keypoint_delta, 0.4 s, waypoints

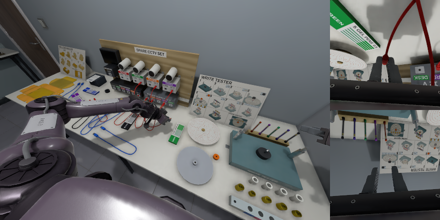R 532 344 229, 12 61 78, -99 0 16, 26. L 20 570 464, 53 77 35, -56 1 83, 11. Base. Head 24 46. Camera 659, 0 72 69, 100 0 0

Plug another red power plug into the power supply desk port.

R500500500 L531508556452500532452500563 B500500500
